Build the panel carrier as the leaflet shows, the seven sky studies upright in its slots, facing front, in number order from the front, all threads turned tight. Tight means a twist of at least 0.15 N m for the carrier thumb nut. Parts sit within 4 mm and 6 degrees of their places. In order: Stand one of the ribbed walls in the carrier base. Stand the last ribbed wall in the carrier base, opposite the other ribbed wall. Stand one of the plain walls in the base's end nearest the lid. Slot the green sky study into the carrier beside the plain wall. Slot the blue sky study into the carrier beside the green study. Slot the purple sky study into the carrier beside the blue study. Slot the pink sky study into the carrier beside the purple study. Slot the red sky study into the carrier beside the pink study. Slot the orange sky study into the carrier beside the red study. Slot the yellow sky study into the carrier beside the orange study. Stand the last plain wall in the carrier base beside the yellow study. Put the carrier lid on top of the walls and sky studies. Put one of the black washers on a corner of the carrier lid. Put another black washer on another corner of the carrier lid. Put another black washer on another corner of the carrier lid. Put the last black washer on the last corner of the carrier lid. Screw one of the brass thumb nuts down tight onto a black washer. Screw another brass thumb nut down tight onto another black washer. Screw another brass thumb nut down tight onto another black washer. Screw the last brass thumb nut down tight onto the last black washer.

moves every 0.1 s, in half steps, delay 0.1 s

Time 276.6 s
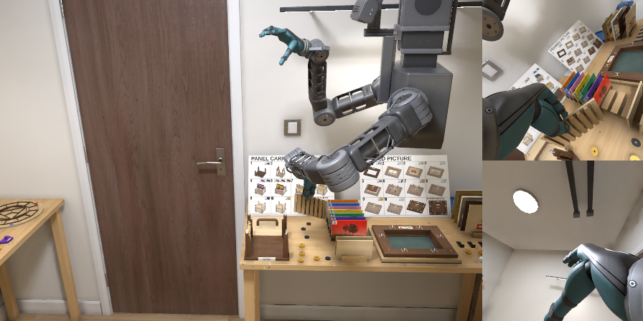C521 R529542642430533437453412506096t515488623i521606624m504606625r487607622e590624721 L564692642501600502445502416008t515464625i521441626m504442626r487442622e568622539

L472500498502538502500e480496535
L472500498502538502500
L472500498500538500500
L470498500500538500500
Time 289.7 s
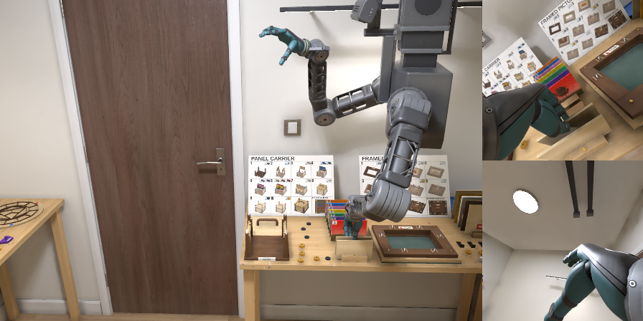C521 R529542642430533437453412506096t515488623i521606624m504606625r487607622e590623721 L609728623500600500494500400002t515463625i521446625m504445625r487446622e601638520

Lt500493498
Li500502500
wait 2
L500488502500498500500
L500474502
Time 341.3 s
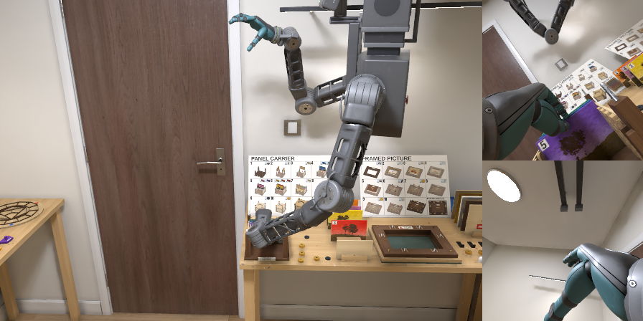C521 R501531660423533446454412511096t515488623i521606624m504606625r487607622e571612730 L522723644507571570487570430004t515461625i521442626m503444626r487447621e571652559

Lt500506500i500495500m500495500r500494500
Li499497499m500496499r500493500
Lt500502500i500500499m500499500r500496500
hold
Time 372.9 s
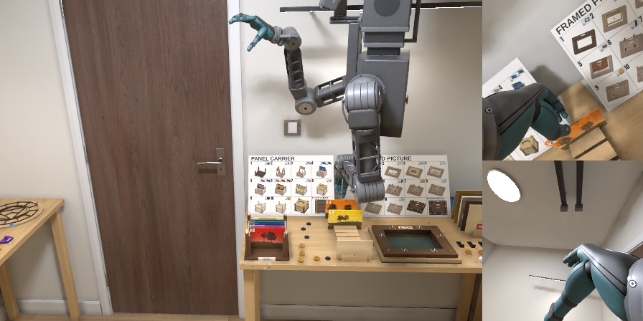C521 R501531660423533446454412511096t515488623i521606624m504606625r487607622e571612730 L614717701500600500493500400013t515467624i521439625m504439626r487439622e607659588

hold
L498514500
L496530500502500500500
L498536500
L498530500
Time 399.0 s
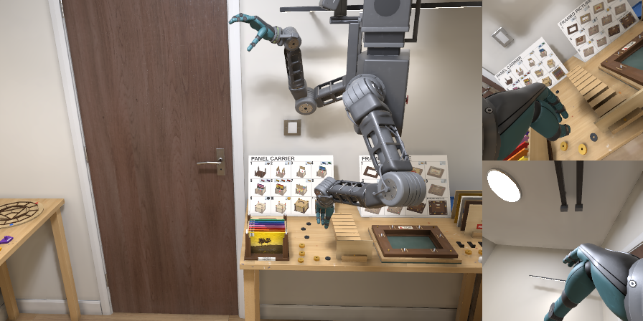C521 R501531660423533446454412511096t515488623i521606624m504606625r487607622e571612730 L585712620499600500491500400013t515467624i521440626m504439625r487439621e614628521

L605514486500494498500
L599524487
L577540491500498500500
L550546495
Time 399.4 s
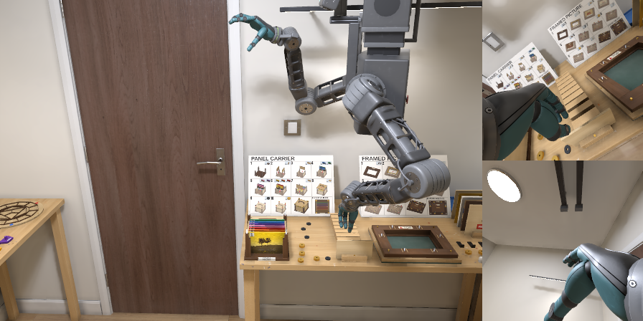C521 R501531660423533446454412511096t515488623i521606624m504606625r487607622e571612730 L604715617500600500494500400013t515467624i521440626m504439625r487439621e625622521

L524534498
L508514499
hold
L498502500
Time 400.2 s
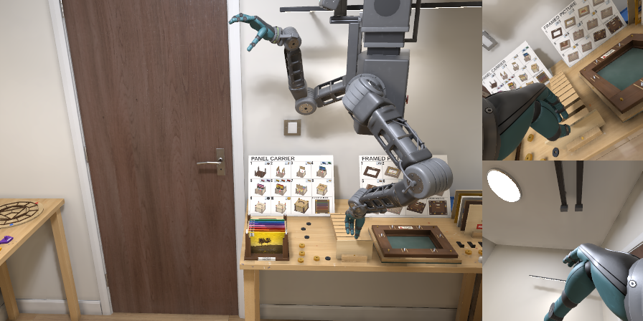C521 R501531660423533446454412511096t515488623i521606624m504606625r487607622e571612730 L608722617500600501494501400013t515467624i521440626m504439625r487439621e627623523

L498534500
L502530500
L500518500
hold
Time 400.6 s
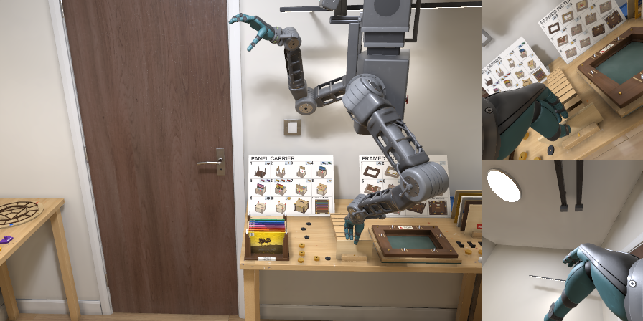C521 R501531660423533446454412511096t515488623i521606624m504606625r487607622e571612730 L608728617500600500494500400013t515467624i521440626m504439625r487439621e626626525

hold
Lt500496500i500506500m500505500r500505500
hold
Lt500496500i500507499m500505500r500505500
Lt500496500i500506499m500505500r500505500
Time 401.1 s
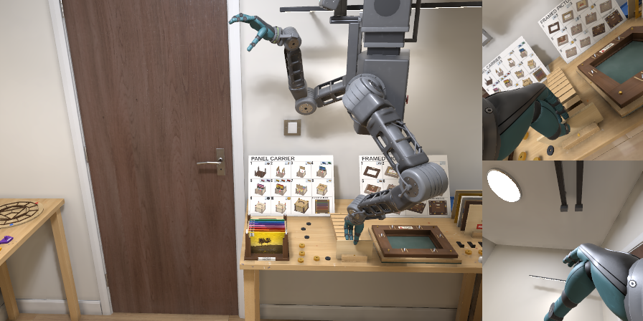C521 R501531660423533446454412511096t515488623i521606624m504606625r487607622e571612730 L608728617500600500494500400006t515464624i521444626m504443625r487442622e626627525

Lt500501500i500502500m500505500r500505500
Lt500498499i499502499m500500499r500506500
Lt501495498i499502499m500499499
Lt501493498i500503499m500500499r501501500
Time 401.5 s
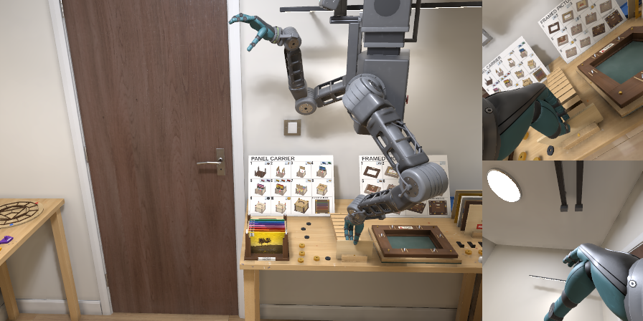C521 R501531660423533446454412511096t515488623i521606624m504606625r487607622e571612730 L608728617500600500494500400003t515465625i521447625m504446625r487448622e626627525

Lr501502499
Lt500494499
Lr500502499
L500498500
L502488500500500498500
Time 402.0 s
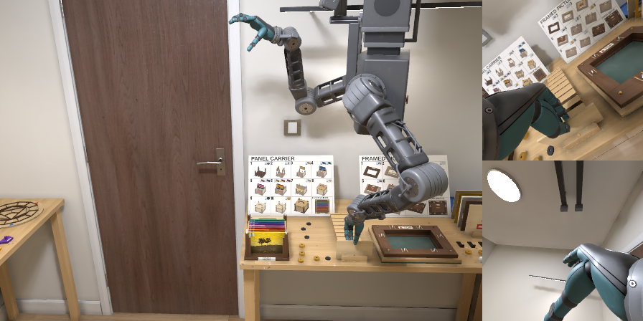C521 R501531660423533446454412511096t515488623i521606624m504606625r487607622e571612730 L608728617500600500494500400002t515464625i522447626m504446625r487448622e626627525

L500474500
L490462501e509482489
L478454500502498500500e503484488
L454442502
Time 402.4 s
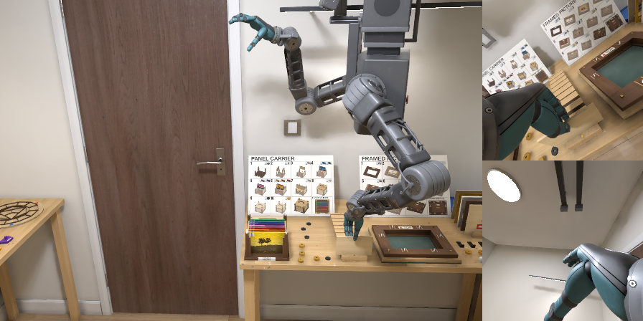C521 R501531660423533446454412511096t515488623i521606624m504606625r487607622e571612730 L607722617500600500494500400002t515464625i522447626m504446625r487448622e626625524

L434434502
L422430505
L420430505
L416430504e453504486
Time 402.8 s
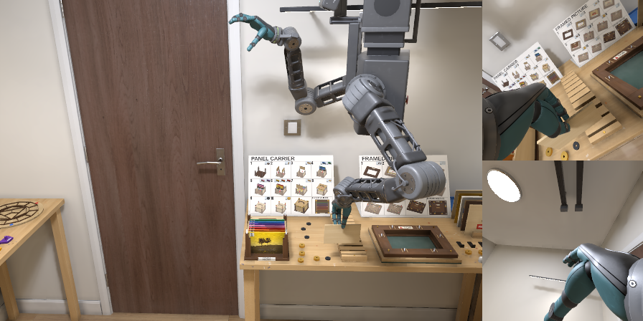C521 R501531660423533446454412511096t515488623i521606624m504606625r487607622e571612730 L591706618500600501494501400002t515464625i522447626m504446625r487448622e618623518

L414434504
L412440504500502500500
L408448505500504502500
L400466503500506502500e426520505
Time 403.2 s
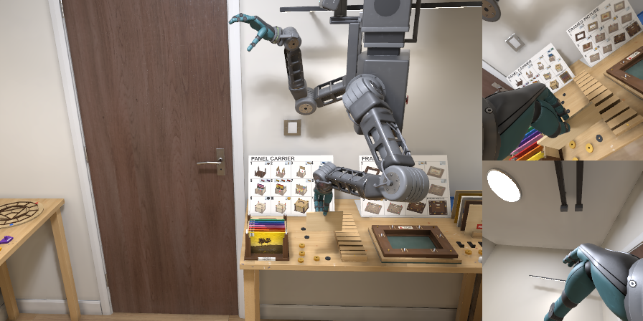C521 R501531660423533446454412511096t515488623i521606624m504606625r487607622e571612730 L574695619500600500493500400002t515464625i522447626m504446625r487448622e609624517

L396482506502508502500e427526513
L392492506502508502500e427528519
L392498504502506502500
L392500504500506502500
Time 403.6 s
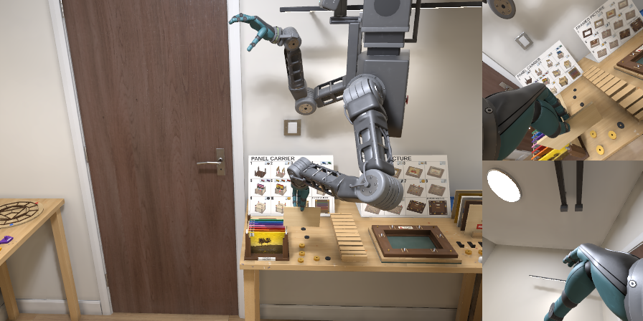C521 R501531660423533446454412511096t515488623i521606624m504606625r487607622e571612730 L552691620499600502488501401002t515464625i522447626m504446625r487448622e593629519

L394500506500508504500
L394498506502508504500
L398502506502506502500e446526541
L426520503500504502500
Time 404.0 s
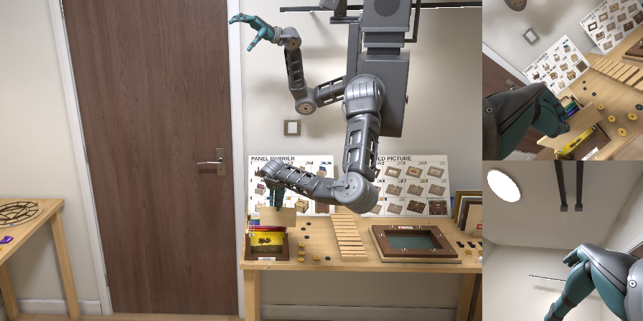C521 R501531660423533446454412511096t515488623i521606624m504606625r487607622e571612730 L529691621497600503483502402002t515464625i522447626m504446625r487448622e579634525

L460536504
L486532499
L494516501
L498506500
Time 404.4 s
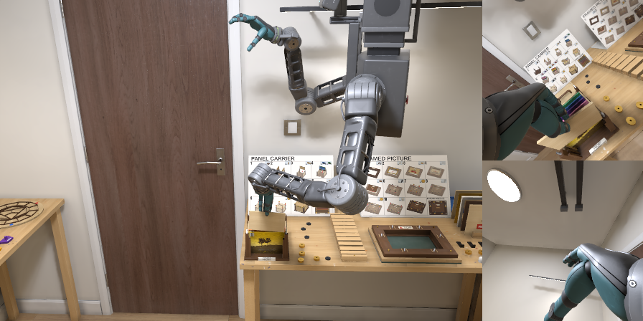C521 R501531660423533446454412511096t515488623i521606624m504606625r487607622e571612730 L521697621497600503481502402002t515464625i522447626m504446625r487448622e574638531

hold
L502502500500502500500
hold
hold
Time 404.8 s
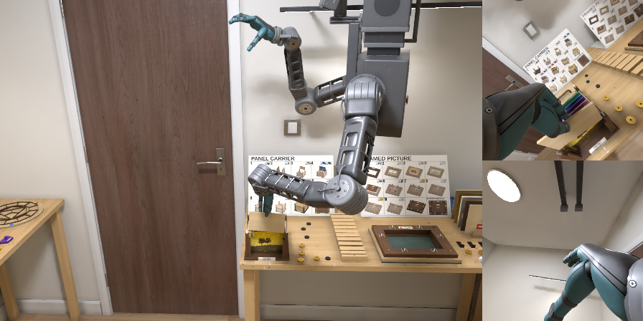C521 R501531660423533446454412511096t515488623i521606624m504606625r487607622e571612730 L521698621497600503481502402002t515464625i522447626m504446625r487448622e574638532

hold
L500504502498492500500
L500508502498486502500
L502510502498490502500
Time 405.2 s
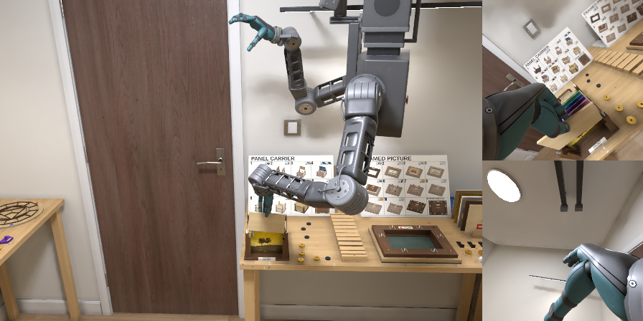C521 R501531660423533446454412511096t515488623i521606624m504606625r487607622e571612730 L521699621496600502486501401002t515464625i522447626m504446625r487448622e575639532

L500510500
L502508502
L504506500500500498500
L500506500499500494500
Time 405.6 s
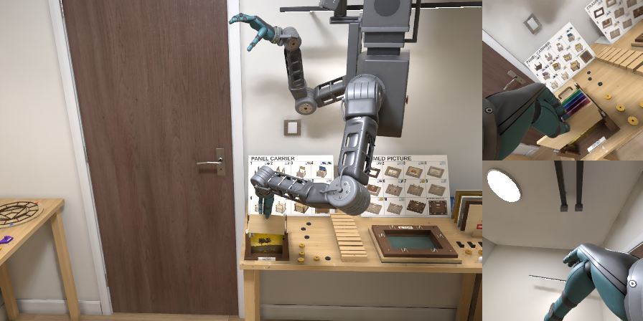C521 R501531660423533446454412511096t515488623i521606624m504606625r487607622e571612730 L522700622496600501487501401002t515464625i522447626m504446625r487448622e576639532

L494510501499500492500
L492518503497500492500
L494524505497500494500
L496518504
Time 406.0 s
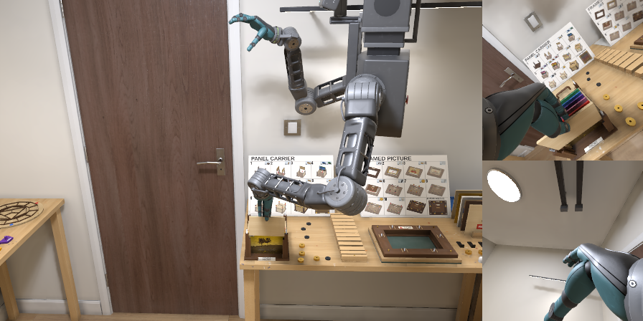C521 R501531660423533446454412511096t515488623i521606624m504606625r487607622e571612730 L521704622501600500487500401002t515464625i522447626m504447625r487449622e574641535

L498508500
hold
hold
L500500500
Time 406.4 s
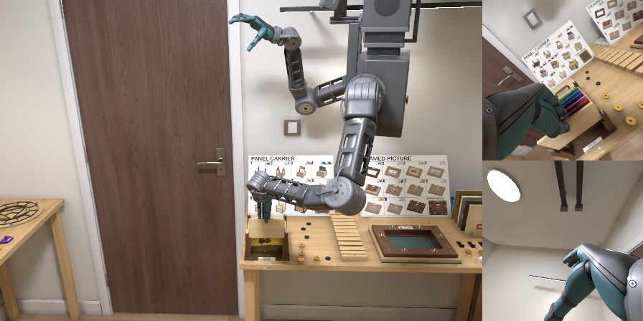C521 R501531660423533446454412511096t515488623i521606624m504606625r487607622e571612730 L521705622501600500487500401002t515464625i522447626m504447625r487449622e574641535

hold
L500500500498500500500
L500502500
L498504502498500500500
L498506502
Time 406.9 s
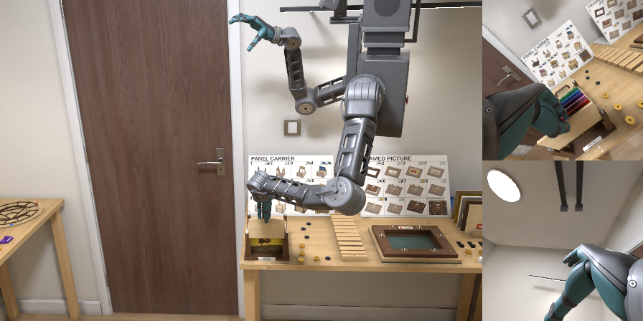C521 R501531660423533446454412511096t515488623i521606624m504606625r487607622e571612730 L520705622501600499487499401002t515464625i522447626m504447625r487449622e573641536

L500508500
L500510500
L500510500
hold
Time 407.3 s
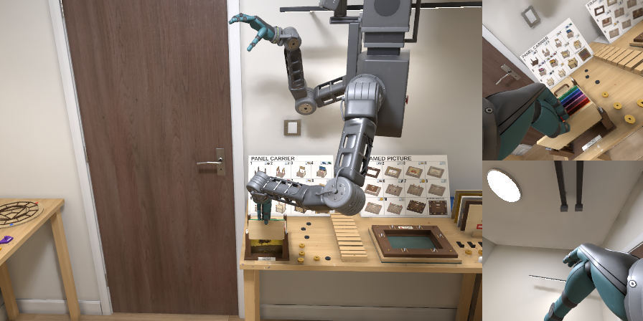C521 R501531660423533446454412511096t515488623i521606624m504606625r487607622e571612730 L520707622501600498487498401002t515464625i522447626m504447625r487449622e573642536

hold
hold
L500514500
L500528498502500500500
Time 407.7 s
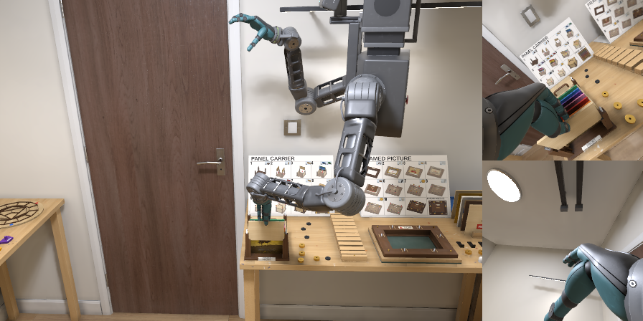C521 R501531660423533446454412511096t515488623i521606624m504606625r487607622e571612730 L520708622501600498487499401002t515464625i522447626m504447625r487449622e573642537

L502534498514500499500
L501532494528500497500
L499532492534500497500
L499532494536500499500
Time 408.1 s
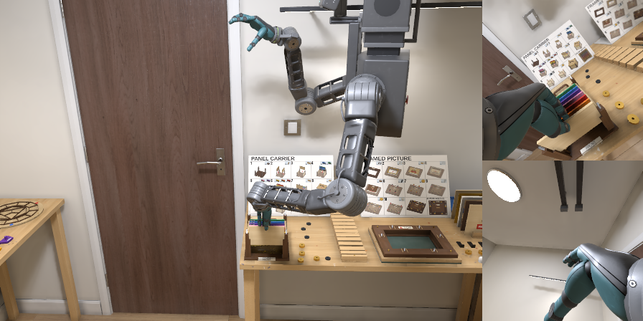C521 R501531660423533446454412511096t515488623i521606624m504606625r487607622e571612730 L521714622502600508487509401002t515464625i522447626m504447625r487448622e576643537

L499532494536500499500
L501532494536500499500
L499530494534500499500
L501528494534500499500
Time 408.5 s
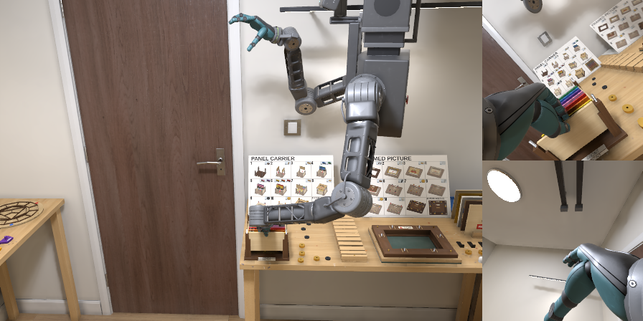C521 R501531660423533446454412511096t515488623i521606624m504606625r487607622e571612730 L520720621504594534487534407003t515464625i522447626m504446625r487448622e581647542

L500526496536500497500
L502526496536500497500
L500524498534500499500
L502520498532500499500
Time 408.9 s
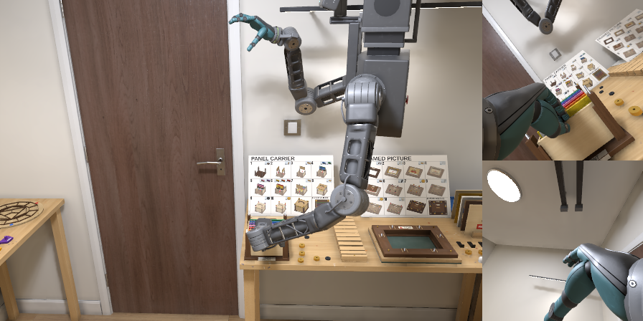C521 R501531660423533446454412511096t515488623i521606624m504606625r487607622e571612730 L520726621505580560489560421004t515464625i522446626m504446625r487448622e580653553

L500512500520500498500
hold
hold
hold
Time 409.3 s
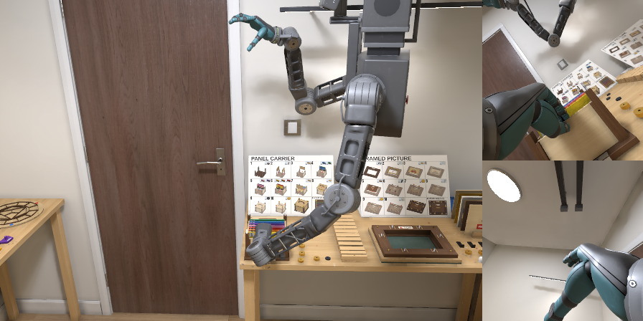C521 R501531660423533446454412511096t515488623i521606624m504606625r487607622e571612730 L520727620505572569489570429004t515463625i522444627m504445625r487448622e577653557

L500500502500500500500
hold
hold
hold
L500500500500500500500
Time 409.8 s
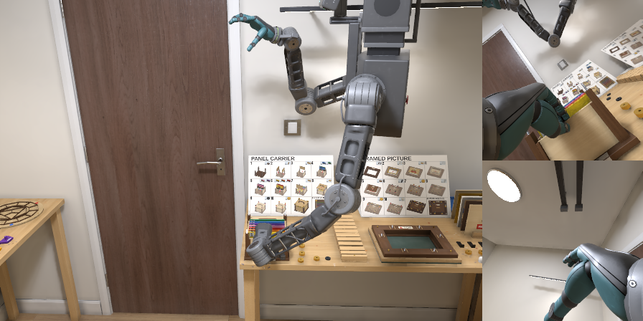C521 R501531660423533446454412511096t515488623i521606624m504606625r487607622e571612730 L520726620505571570489570429004t515464625i522445627m504445625r487448622e578654557

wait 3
L500502502t500496499i499504499r500501500
L500506504t500499500i500501500m500501500r500501500
L503508506498502498500t500501500i500499500m500499500r500499500
Lt500504500i500497500m500496500r500496500
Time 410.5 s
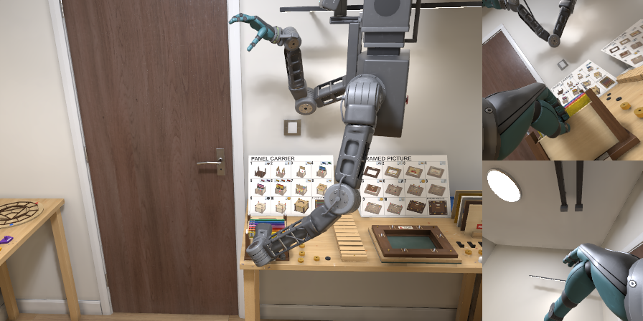C521 R501531660423533446454412511096t515488623i521606624m504606625r487607622e571612730 L520727620505571570489570429005t515464625i522444627m504445626r487448622e578654557

Lt500506500i500495500m500495500r500495500
Lr500496500
L500502502i500497500m500498500r500498500
hold
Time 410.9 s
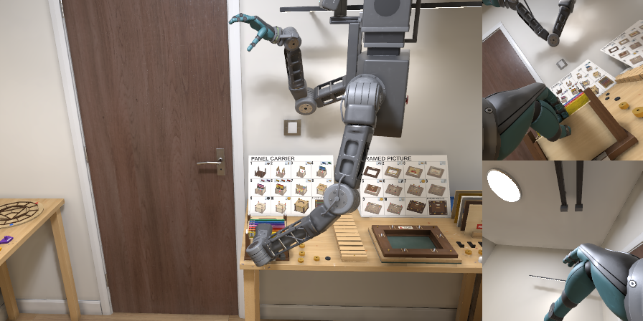C521 R501531660423533446454412511096t515488623i521606624m504606625r487607622e571612730 L520728621506572569489569429016t515470625i522439627m504440626r487443622e577654557

hold
hold
L500496500498500500500
L500486502486500501500
L500474502474500502500t500505499i500493499m500494500r500490500
